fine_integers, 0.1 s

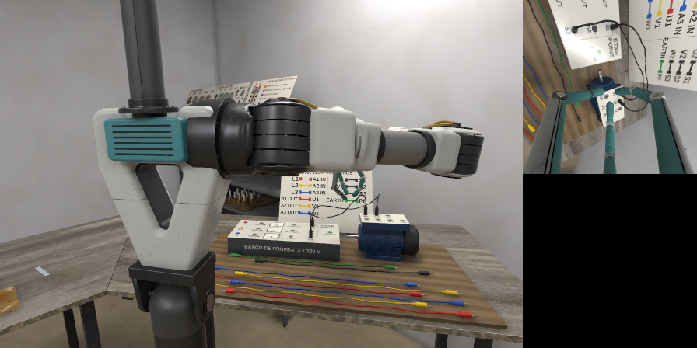R 641 -323 1153, 42 -17 -89, 71 -56 43, 24, tips 0 -19 199, 16 9 199, -16 10 199. Base. Camera -462 -307 1461, 94 26 -21, 26 -97 -3
64098,-32251,115253,24662,12398,4332,2420,0,-1851,19941,1611,908,19908,-1586,953,19927,0,0,0

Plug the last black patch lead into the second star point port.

62088,-28672,113533,27099,11251,4175,2481,0,-1856,19938,1620,913,19903,-1628,952,19916,-1,3,0
